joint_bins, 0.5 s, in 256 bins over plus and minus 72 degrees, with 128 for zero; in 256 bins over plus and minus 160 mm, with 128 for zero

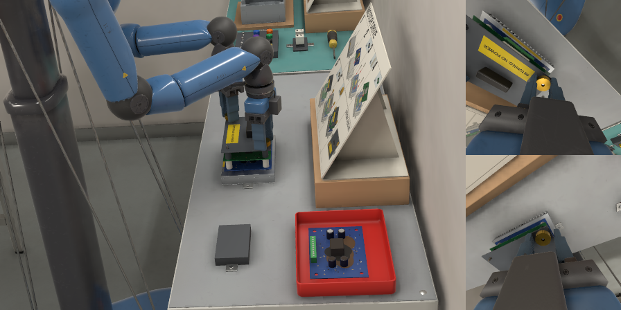R joints -38 8 90 0 -98 53, 399 36 107, 0 0 -100, -25 -97 0, 42. L joints -8 -21 118 0 -97 -140, 303 183 107, 0 0 -100, -52 86 0, 27. Torso joints 816. Base. Camera 568 -1592 987, -13 86 -49, 99 10 -9

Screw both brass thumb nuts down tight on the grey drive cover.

128 128 131 128 125 127 222 128 128 128 128 127 129 114 128 128 128 128
